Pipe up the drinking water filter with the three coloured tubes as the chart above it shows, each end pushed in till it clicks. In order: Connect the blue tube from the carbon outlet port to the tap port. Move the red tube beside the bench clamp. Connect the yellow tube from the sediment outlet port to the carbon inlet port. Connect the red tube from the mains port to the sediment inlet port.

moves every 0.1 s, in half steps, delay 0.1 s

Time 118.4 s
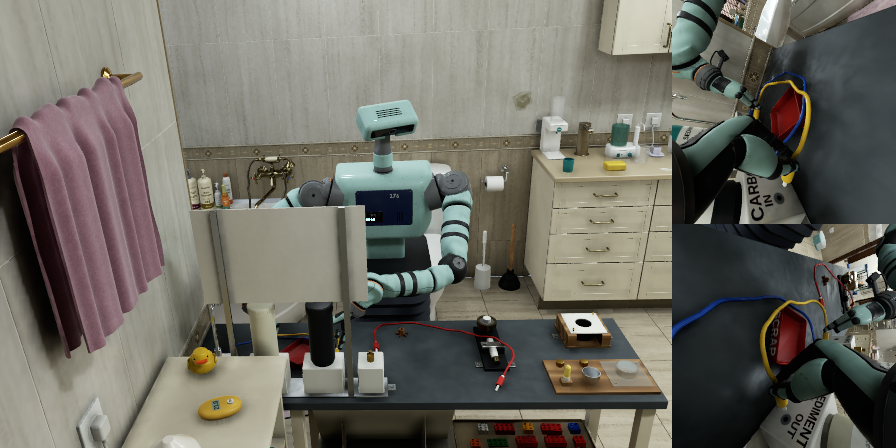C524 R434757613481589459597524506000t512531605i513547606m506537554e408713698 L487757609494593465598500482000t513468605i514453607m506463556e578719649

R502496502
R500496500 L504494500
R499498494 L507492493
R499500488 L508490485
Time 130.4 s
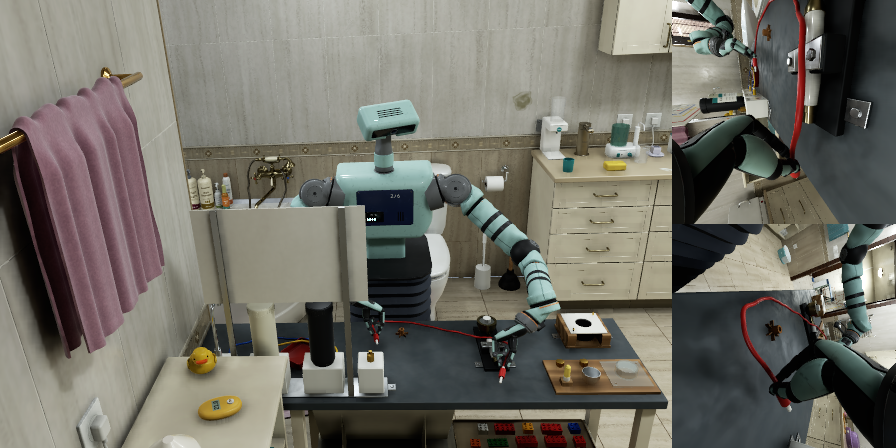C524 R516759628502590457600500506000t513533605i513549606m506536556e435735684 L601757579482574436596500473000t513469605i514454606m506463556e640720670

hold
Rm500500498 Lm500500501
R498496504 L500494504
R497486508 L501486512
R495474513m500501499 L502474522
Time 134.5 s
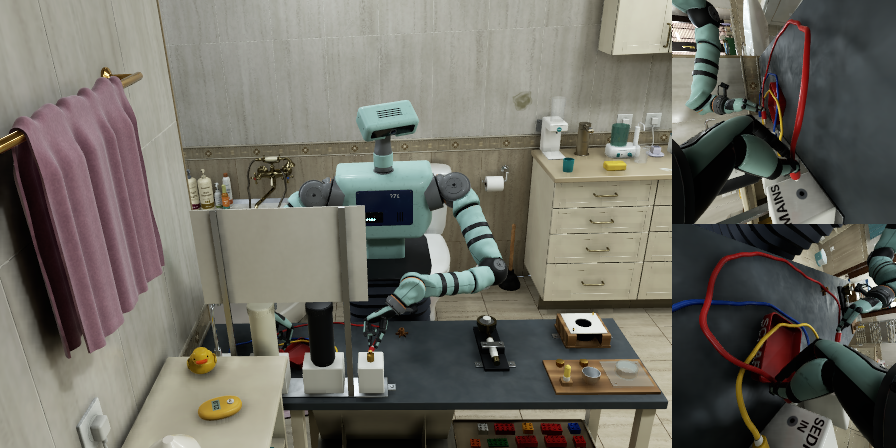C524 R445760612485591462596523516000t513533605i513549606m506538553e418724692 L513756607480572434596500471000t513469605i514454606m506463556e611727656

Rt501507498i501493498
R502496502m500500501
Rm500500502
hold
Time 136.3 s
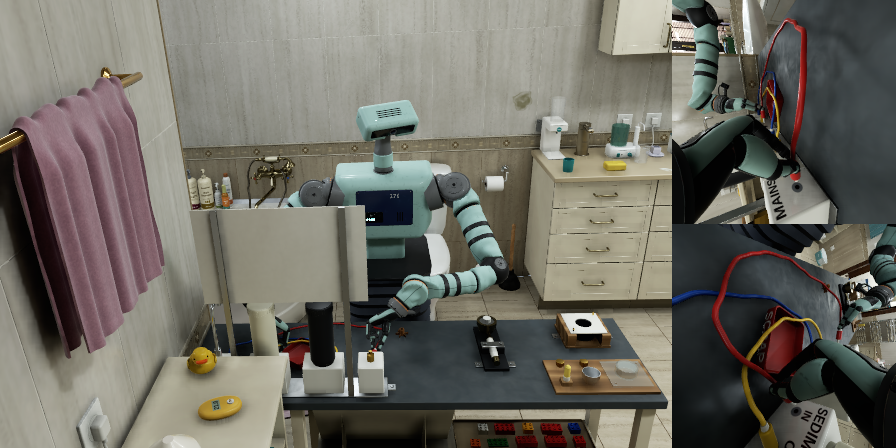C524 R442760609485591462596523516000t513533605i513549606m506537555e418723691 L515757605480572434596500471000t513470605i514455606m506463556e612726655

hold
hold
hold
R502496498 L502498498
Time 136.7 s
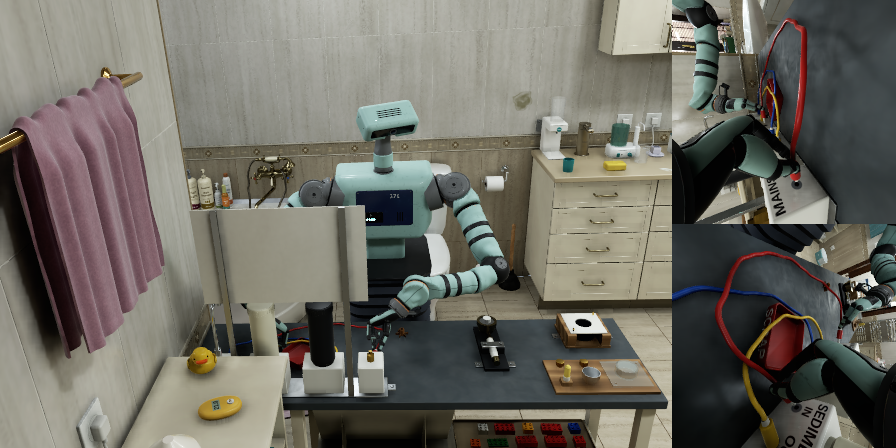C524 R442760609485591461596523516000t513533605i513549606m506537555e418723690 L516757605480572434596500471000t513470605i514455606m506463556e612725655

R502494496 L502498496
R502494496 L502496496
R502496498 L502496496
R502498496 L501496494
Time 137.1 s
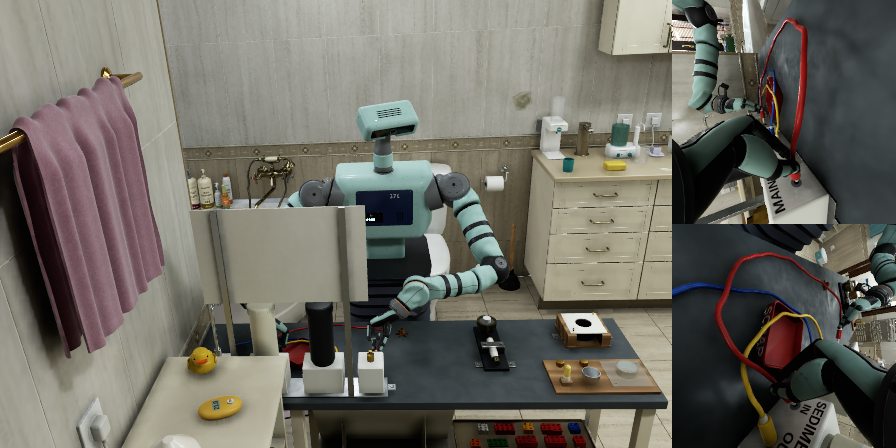C524 R442759607485591461596523516000t513533605i513549606m506537555e418723689 L516757603480572434596500471000t513470605i514455606m506463556e612725655

R505498492 L499498492
R503498490 L499498492e490502499
R503496490 L499498492
R509496495 L496500498
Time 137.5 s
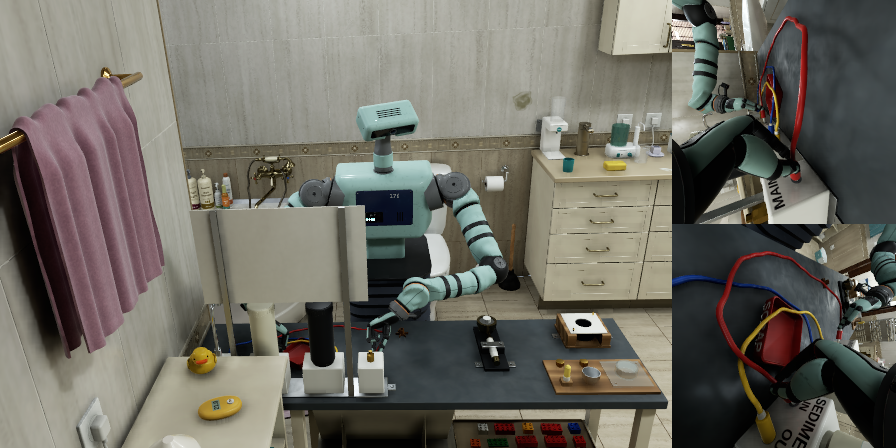C524 R442760605485591461596523516000t513533605i513549606m506537555e420723687 L515757601480572434596500471000t513470605i514455606m506463556e611725654

R514498499 L492504499t501489497i502510497
R520498498t500508497i501492497 L488508497m500500499
R523498496i501493498 L488510497
R517498496t500509497i501492497 L492508497t500488496i501511496
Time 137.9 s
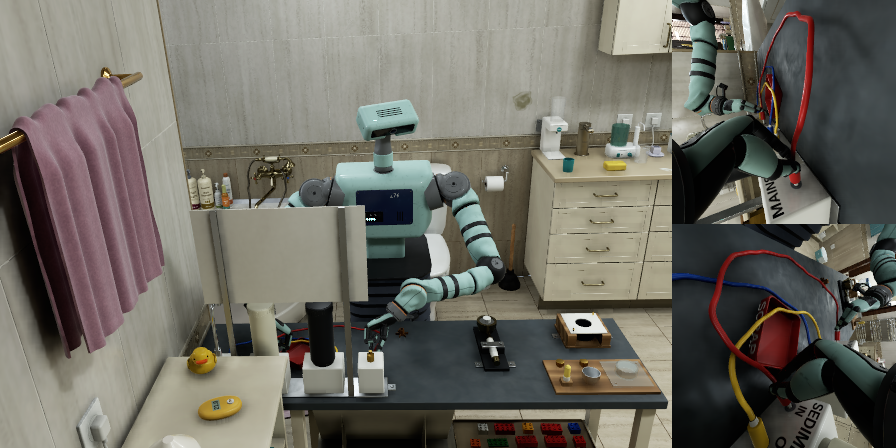C524 R445760605484591461596523516000t513533605i513549606m506538555e421723686 L513759602480572434596500471000t513470606i515455606m506463555e608726654

Rt500510497i501490497m500500499 Lt500487496i501513496
Rt500512496i502489496 Lt501486495i502514495
Rt500513496i502488496m500500498 Lt501485495i503515494
Rt501516494i503485494 L502498496498498500500t501487496i502511496
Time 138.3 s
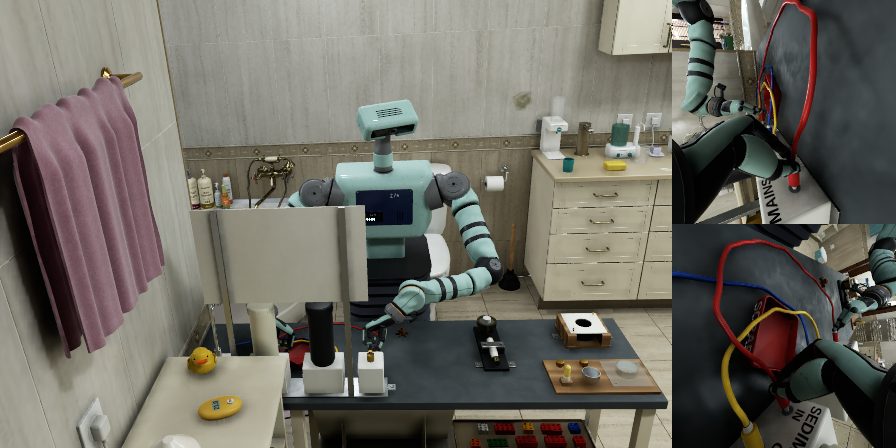C524 R446760605484591461596523516000t514533605i513549606m506538554e421723686 L512759602480572434596500471000t514470606i516455606m506463555e608726654

Rt501518493i503483493 L499500490500490500500t499489496i499510496m500500501
Ri503482493 L496502483500484500500t498488497i498511496
R503498490498508502500 L494502479500480500500m500500502
R506500483496516502500 L496502477498480500500t501488496i502513495
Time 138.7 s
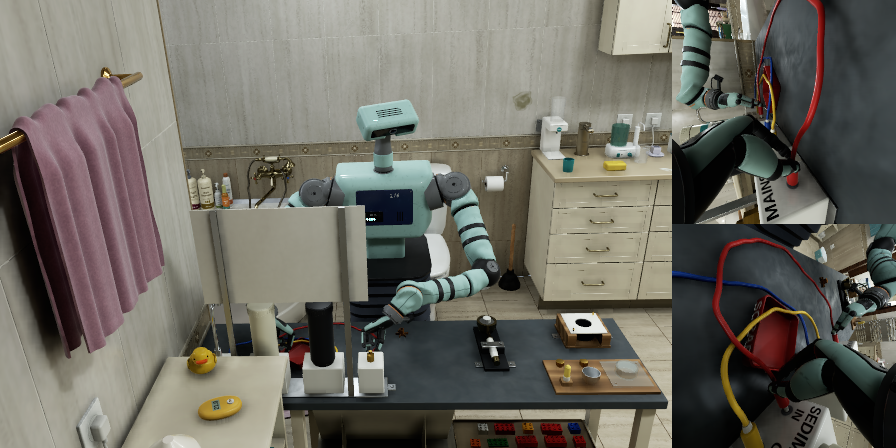C524 R446760604483591461596524513000t517533605i518549606m506538553e421723685 L511760599487572432598500481000t514469606i515454606m506463556e604729656

R506500479494518499500t498517493i498484493e515514496 L499502474498486500500t500486496i501514495
R505502474494518499500t497519492i497482492 L499502468t500485495i502516494m500500499
R505502472498512500500 L501502468t499484494
R503500472 L501502470t498482493i503517493
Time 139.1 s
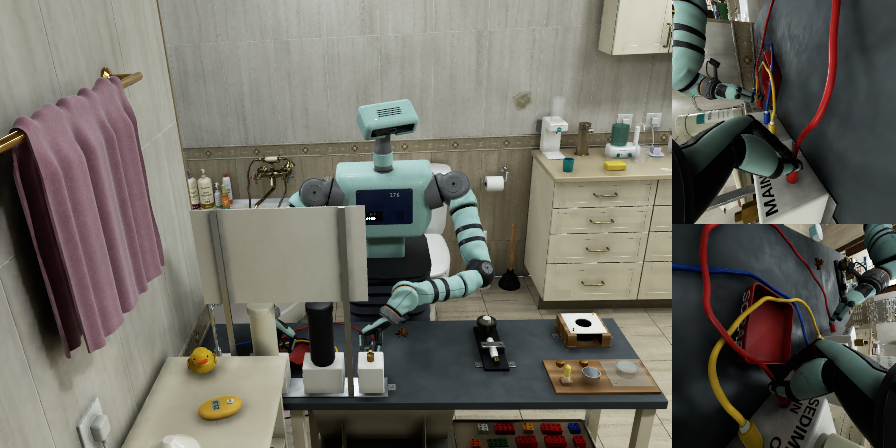C524 R447760602479590461597524501000t515534605i514549606m506537553e423725685 L511760597491572431599500487000t517470606i514455606m506463556e601729656

R501502470 L501504468
R499504472 L503504472t497480492i503519492m500500498
R499504472 L503506486t496478492
R499504474 L504506500
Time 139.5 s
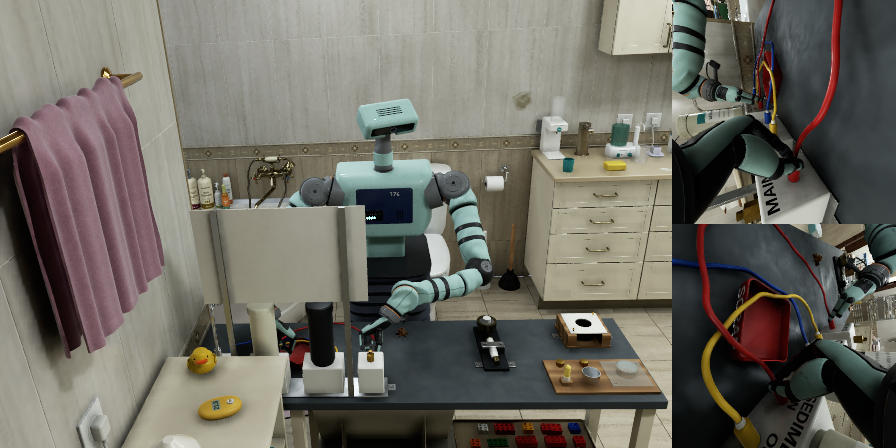C524 R447760601478590461597524501000t517534605i515549606m506537553e425725683 L511760597491572431599500487000t518470606i514455606m506463554e601729655

R499504488 L503506508
R500504504 L502504514t498481493i503518493m500499499
R501504514 L503500512t500480492i504519492
R502502520 L503498510t501479492i504520491
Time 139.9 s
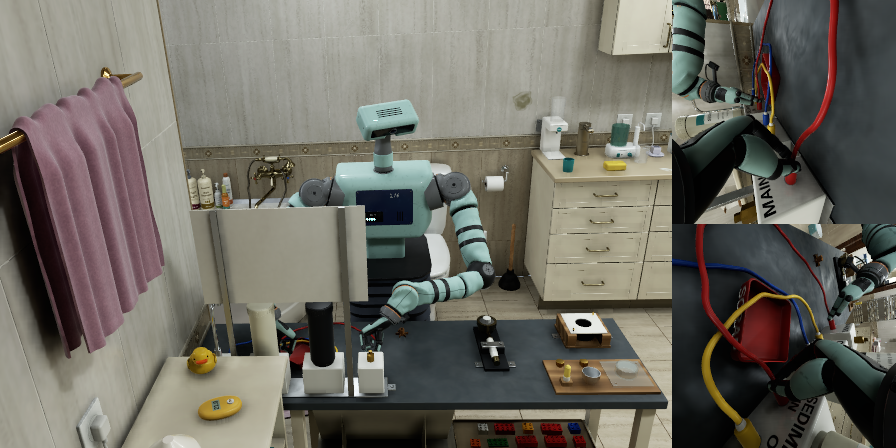C524 R447760601478590461597524501000t517534605i513549606m506537553e423725686 L511761598491572431599500487000t513470606i514456606m506462553e603731657

hold
R502498514
Rt498518493
R503498510
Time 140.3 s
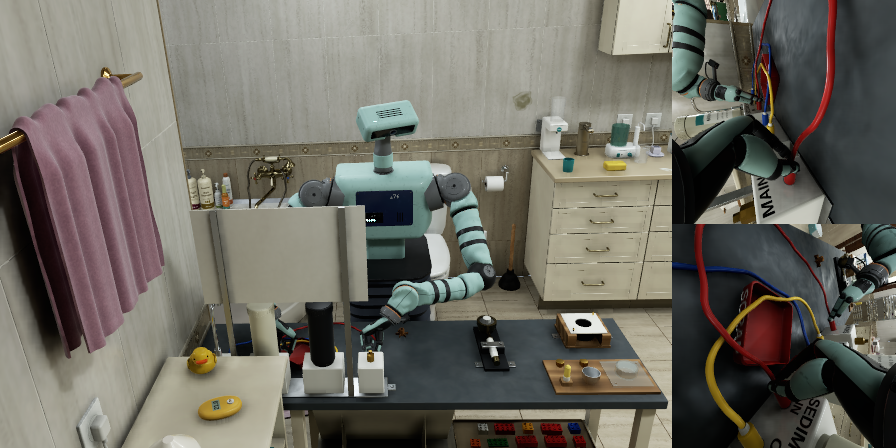C524 R447760602478589461597524501000t517534605i513549606m506537553e422726687 L511761599491572431599500487000t512469605i514455606m506462553e603732658

Rt498517493i503482493
R501498506t497510495i502488495m500500502 L502496504t502487495i502512495m500501502
R500496502t497497498i501500498m499500504 L500496502t501500498i500498499m500500505
Rt496488499i500508499m499499508 Lt500508499i499489499m500502507
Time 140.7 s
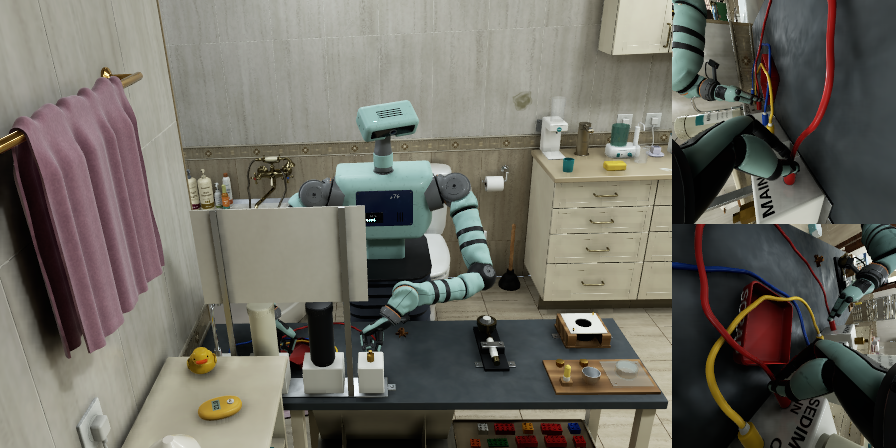C524 R447760602478590461597524501000t515533604i513549605m506537555e422726687 L511761599491572431599500487000t512470605i514454606m506463555e603731658

R500496502t497487500i499509500 Lt501509499i499487499m499501507
Ri499509501 L502494502t501510500i499487500
R502494500t499495500i499504500m500500502 L502494498t501505500i500494500
R502484504t500499500i500501500 L502484502t500501500i500499500
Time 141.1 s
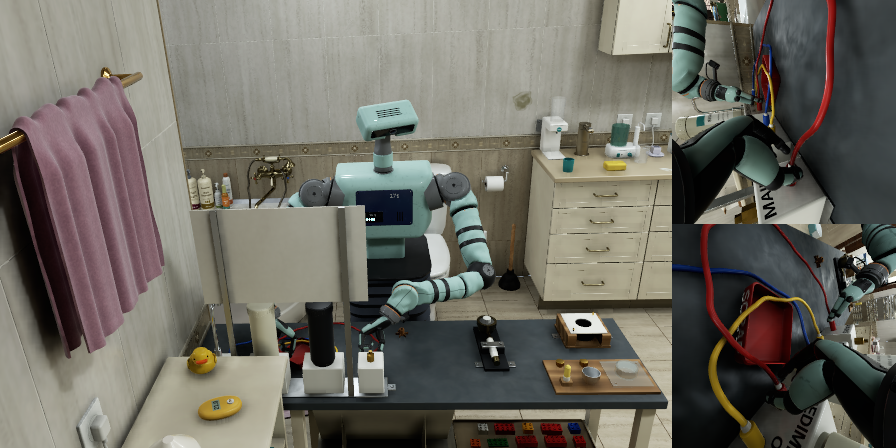C524 R447760602479590461597524501014t513521604i513558605m505536561e422725687 L511760599491572431599500487015t513480604i513441605m505464562e603731657

R501472510m500500501 L503472510m500500501
R503452526 L503452524
R504434543 L506434543500500500500
R500418560e460468534 L510420561
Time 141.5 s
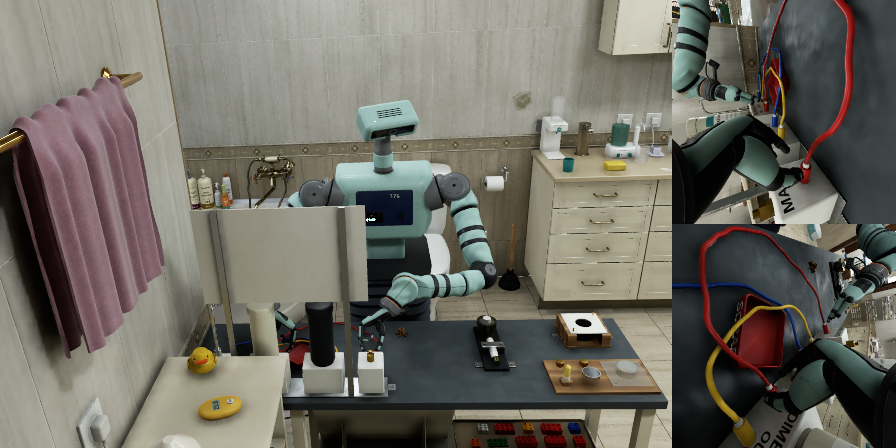C524 R447751607478589461597524501014t513521604i513558605m505536562e417721690 L512751604491572431599500487014t513479604i513442605m505464562e605730657

R498410576 L514412574
R499408586 L517408584
R498410590 L519408586
R497418582 L518416578e496486485
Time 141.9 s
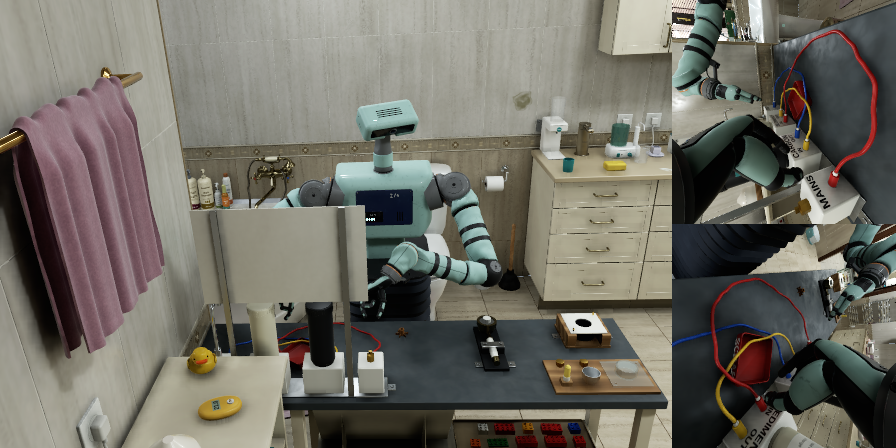C524 R446731625478589460597524500014t513521604i513558605m505536562e406710701 L515732621491572431599500487014t513479604i513442605m505464562e608727655

R497430570 L515430568
R499450550 L511450549
R499468530 L507468531
R501484514 L504482515
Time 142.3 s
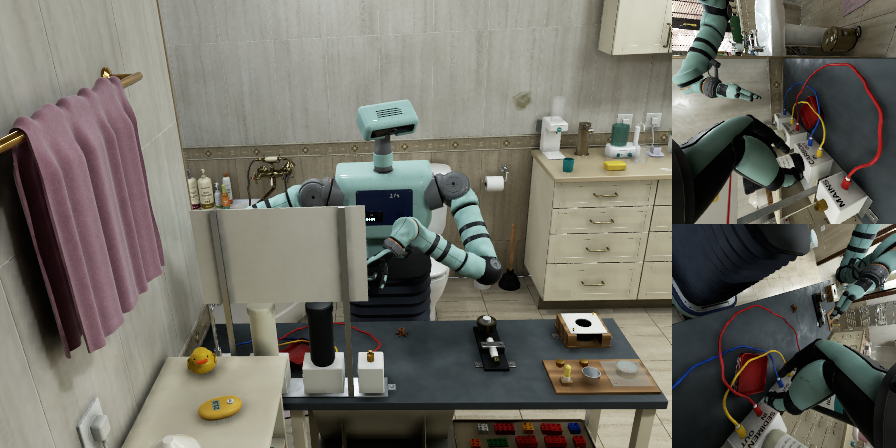C524 R445720636478589461597524501014t513521604i513558605m505536562e400700709 L517721632491572431599500487014t513479604i513442605m505464562e606724652

R501492506
hold
hold
hold
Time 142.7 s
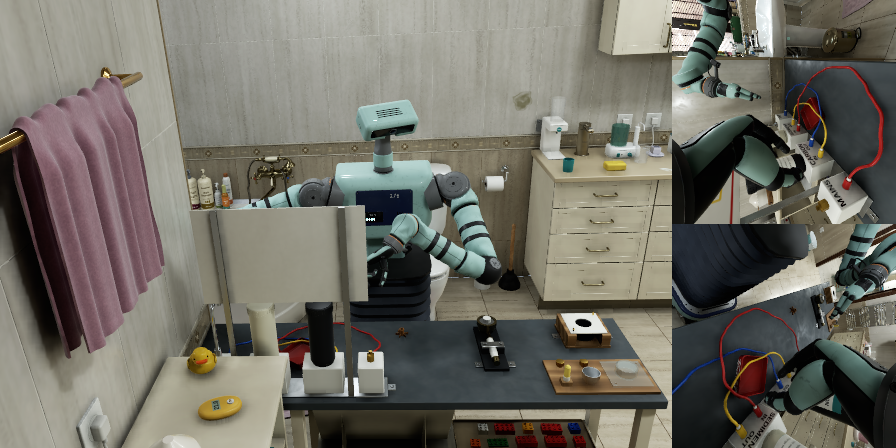C524 R445720637478590461597524501014t513521604i513558605m505536562e400699710 L517720632491572431599500487014t513479604i513442605m505464562e606724652

hold
hold
hold
hold
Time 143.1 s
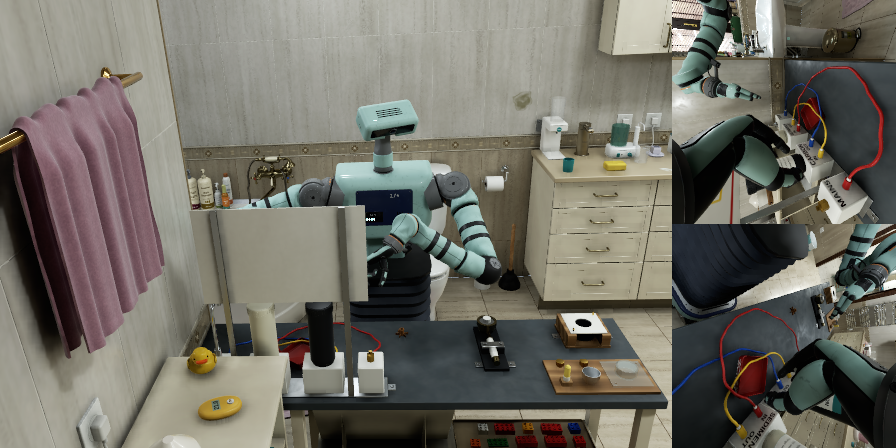C524 R445720637479590461597524501014t513521604i513558605m505536562e400699710 L517720632491572431599500487014t513479604i513442605m505464562e606724652

hold
hold
hold
hold
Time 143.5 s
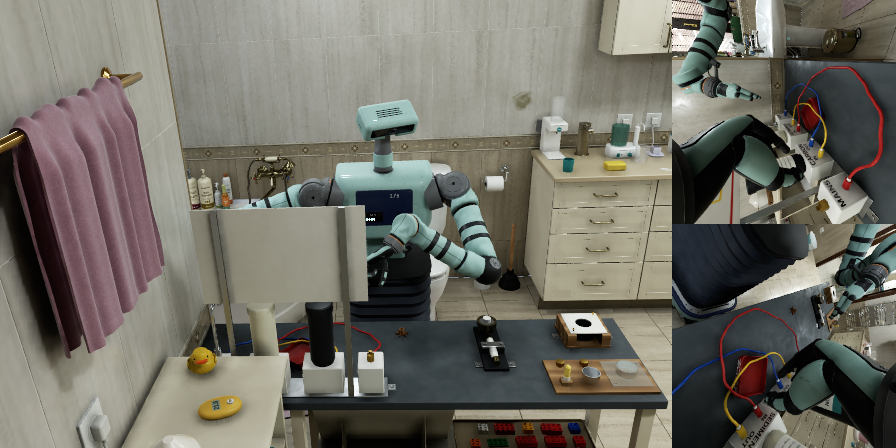C524 R445720637479590461597524501014t513521604i513558605m505536562e400699710 L517720632491572431599500487014t513479604i513442605m505464562e606724652

done
